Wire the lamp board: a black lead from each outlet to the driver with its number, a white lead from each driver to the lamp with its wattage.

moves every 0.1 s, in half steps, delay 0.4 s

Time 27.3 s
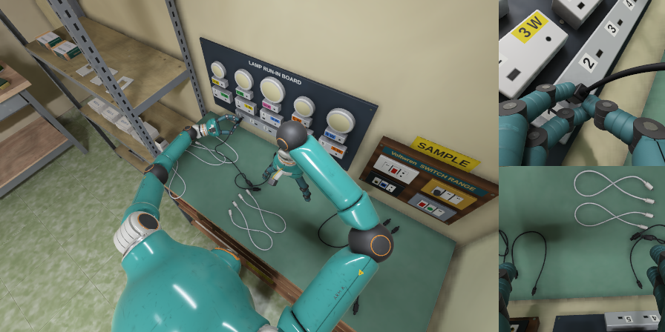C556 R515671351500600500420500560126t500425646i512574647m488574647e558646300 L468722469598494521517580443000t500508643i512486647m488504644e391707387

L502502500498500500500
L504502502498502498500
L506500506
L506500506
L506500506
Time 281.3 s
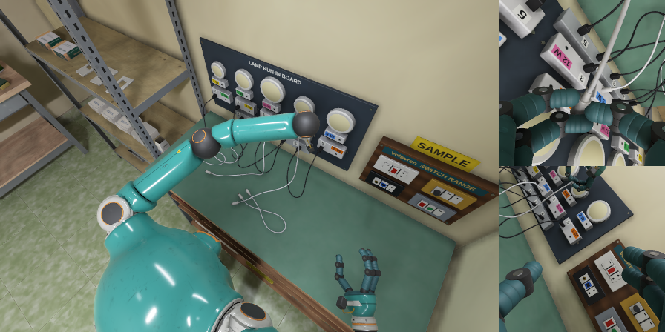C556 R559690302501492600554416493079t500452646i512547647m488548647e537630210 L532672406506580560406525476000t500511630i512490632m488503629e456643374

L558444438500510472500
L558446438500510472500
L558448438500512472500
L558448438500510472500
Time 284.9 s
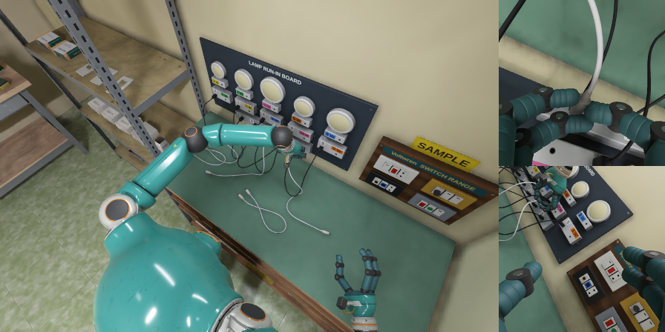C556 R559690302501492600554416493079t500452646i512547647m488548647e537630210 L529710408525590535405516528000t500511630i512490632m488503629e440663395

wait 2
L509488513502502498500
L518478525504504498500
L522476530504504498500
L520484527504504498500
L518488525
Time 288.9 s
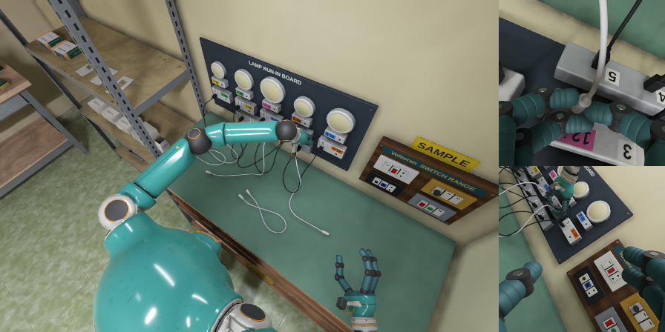C556 R559689301501492600554416493079t500452646i512547647m488548647e537630210 L539704421535581547408520535000t500511630i512490632m488504629e444662392

hold
hold
hold
Lm500505496
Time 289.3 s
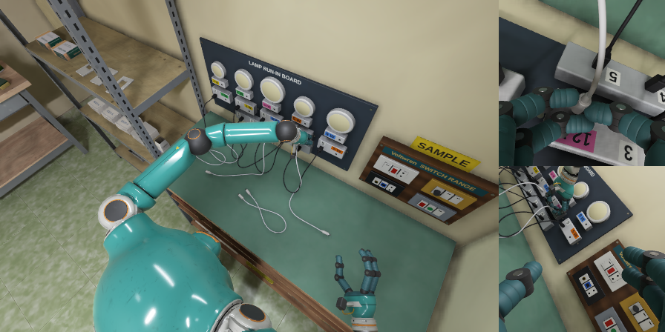C556 R559689301501492600554416493079t500452646i512547647m488548647e537630210 L539704421536581547409520535000t500511630i512490632m488504629e444662392

L501500510t500494496i500508496m500502498
L500500504500498500500t500501500i500501500m500499500
L500502502504502496500t500502500i500498500m500498500e489494509
L498502500509506493500t500503500i500497500m500496500
L498502498511506491500t500504500i500496500m500495500
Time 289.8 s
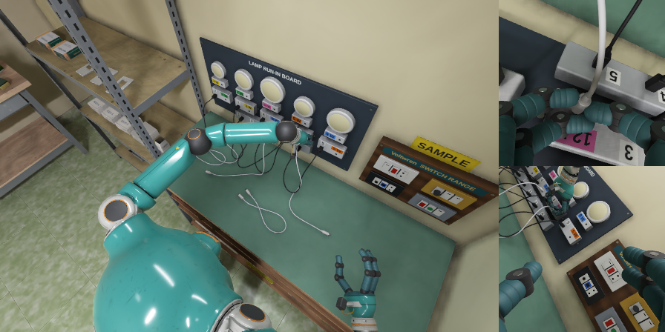C556 R559689301501492600554416493079t500452646i512547647m488548647e537630210 L539704421536580548409520535000t500511630i512490632m488504629e444662392

L498502496511506491500t500508500i500492499m500485502
L498502496506506494500t500505500i500494499m500485502
Lt500502500i500497499m500486502
hold
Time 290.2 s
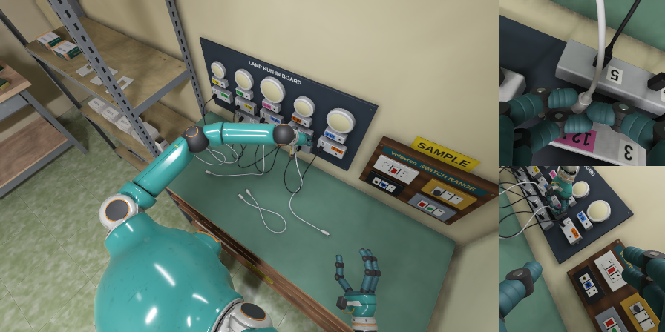C556 R559690302501492600554416493079t500452646i512547647m488548647e537630210 L539705421541575551411522539003t500514630i512487632m488501628e440662395

Li500501499
Lm500498500
L500502500
Lt500494500i500504500m500505500
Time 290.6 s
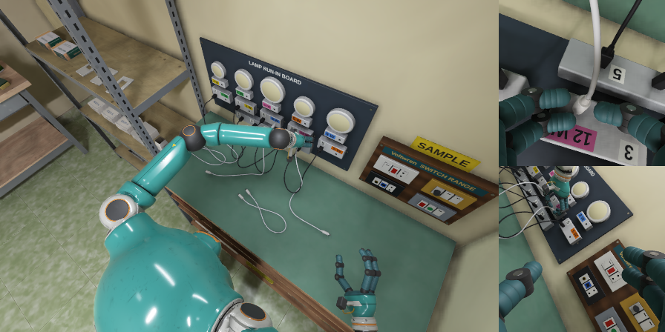C556 R559690302501492600554416493079t500452646i512547647m488548647e537630210 L539705420545573552412523542018t500519630i512482631m488485631e438663397

Li500505500
Li500505500m500505500
Lt500496500i500505500m500505500
Lt500501500i500505500m500501500
Lt500502499i500505500
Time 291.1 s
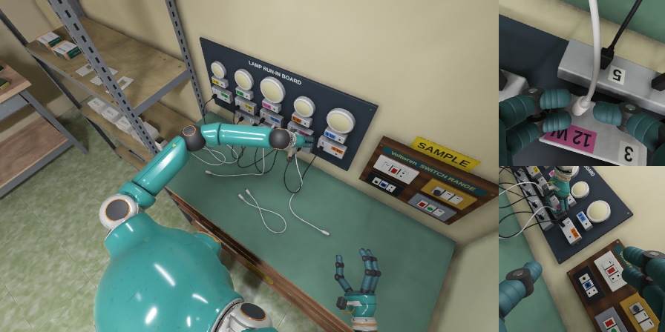C556 R559690302501492600554416493079t500452646i512547647m488548647e537630210 L539705420545573552412523542014t500516630i512485631m488486631e438663397

Lt500498497i500502498m500503498
Lt500491495i500504497m500507497
Lm500506497
L500500502t500492496i500505497m500507497
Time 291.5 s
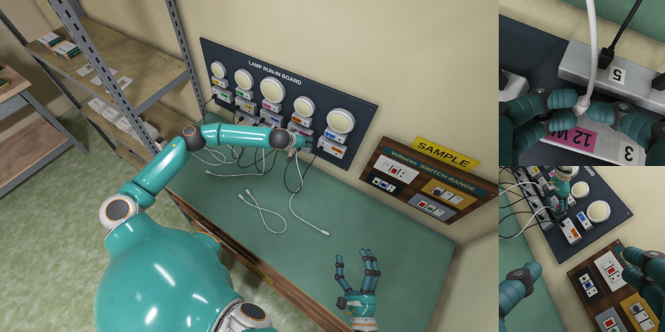C556 R559690302501492600554416493079t500452646i512547647m488548647e537630210 L539705420545573552413523542008t500514631i512490631m488489631e438663397

L500498504t500492495i500507496
L502498506t500495498i500507497m500501500
L503498508t500494497i500508496m500501500
L505498510t500493496i500509496m500502499
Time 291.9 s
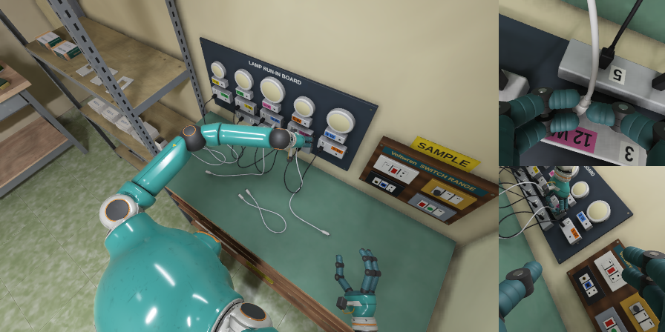C556 R559690302501492600554416493079t500452646i512547647m488548647e537630210 L539705420545573552412523542003t500511629i512489631m488493629e438663397

L505498512t500492495i500510495m500503498
L505498512t500490494i500511494m500503498
L505498512t500489494i500512494m500503498
L505498512502498498500
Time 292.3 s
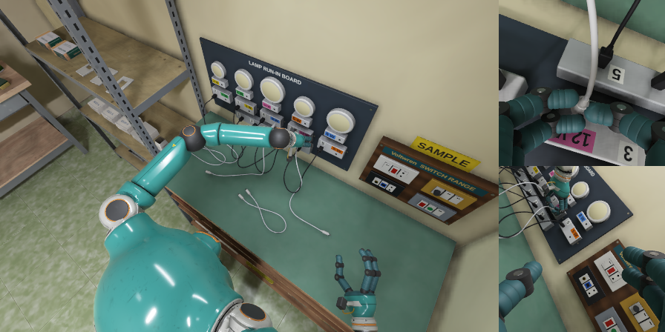C556 R559690301501492600554416493079t500452646i512547647m488548647e537630210 L539705421545573552412523542001t500511629i512489630m488496628e438663396

Li500513493m500502499
hold
hold
L505498514
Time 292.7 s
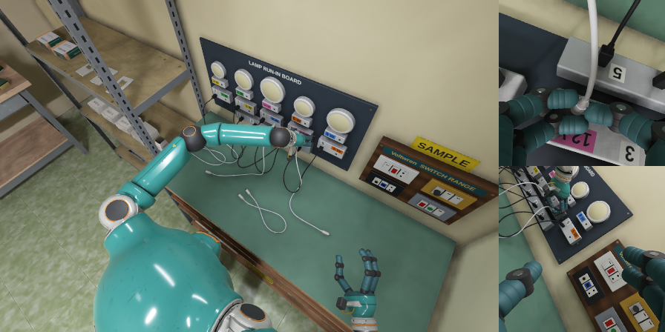C556 R559689301501492600554416493079t500452646i512547647m488548647e537630210 L539705421545573552412523542000t500510628i512489630m488499626e439663396

L505498516
L505498516
L505498514
L502498506
L496498498t500492496i500510495
L496500496t500497499i500504499m500501500
L498500498t500501500i500500499m500499500
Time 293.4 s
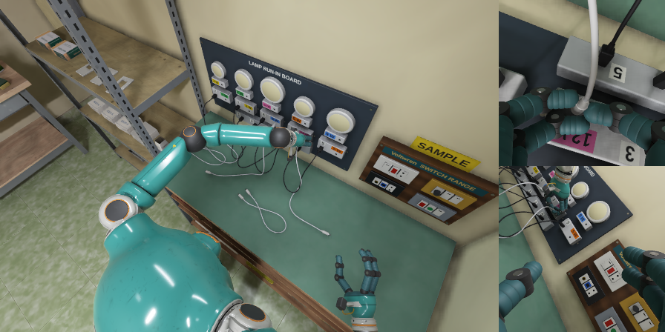C556 R559689301501492600554416493079t500452646i512547647m488548647e537630210 L539705422545573552412524542000t500510628i512489630m488500626e439663396

Lt500503500i500498500m500498500
Lt500504499i500497499m500496499
Lt500505500i500496499m500495500
Lt500506500i500494500m500488503
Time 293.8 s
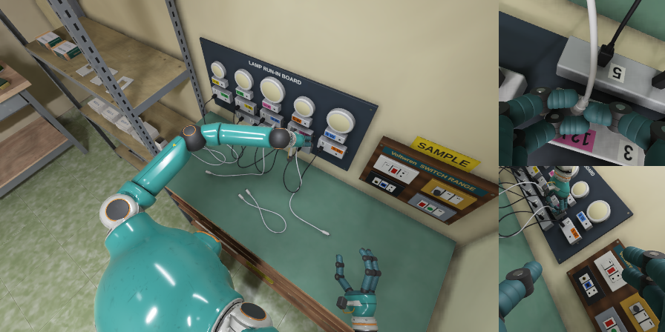C556 R559690302501492600554416493079t500452646i512547647m488548647e537630210 L539705421545572553412524542000t500510629i512489631m488500626e438663397

Li500496501m500488504
Li500499500m500490503
Lm500494502
L500498500t500503500i500498500m500495501
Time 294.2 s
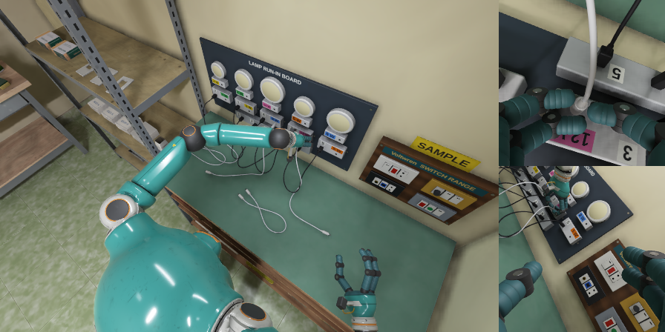C556 R559690302501492600554416493079t500452646i512547647m488548647e537630210 L539705421545572553412524542008t500515629i512485630m488495626e438663397

L496492494t500504501i500497500m500495501
L491484487
L485476483i500498500
L481468479
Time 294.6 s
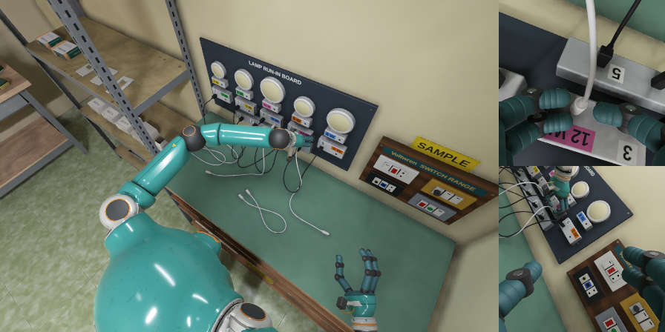C556 R559690302501492600554416493079t500452646i512547647m488548647e537630210 L539705421545572553412524542019t500519629i512482630m488484630e438663397

L474454468
L467442460
L463432453e478454504
L463432453e478452502
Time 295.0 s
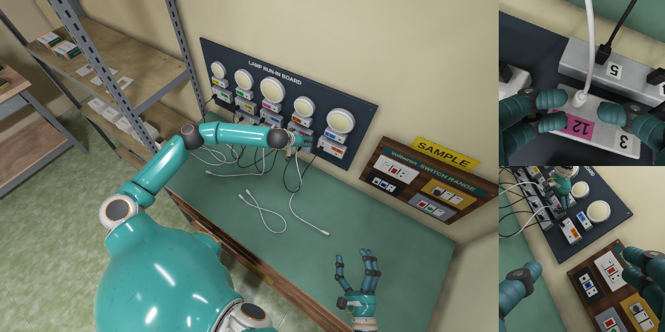C556 R559690302501492600554416493079t500452646i512547647m488548647e537630210 L537701418545572553412524542026t500522630i512479631m488480630e436660398

L469438460
L476456470
L489472483
hold
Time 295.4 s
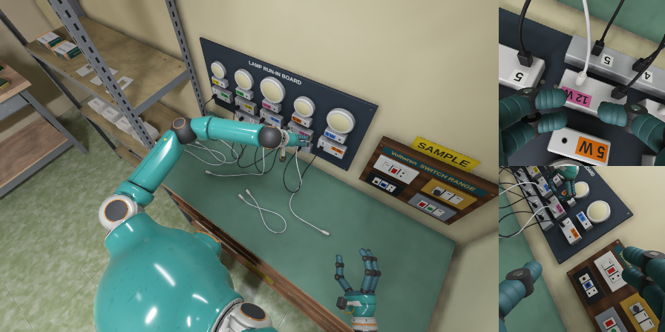C556 R559689302501492600554416493079t500452646i512547647m488548647e537630210 L529687409545572553412524542026t500522630i512479631m488480630e430651399

L500500500
hold
L498500498
L489504481500504500500
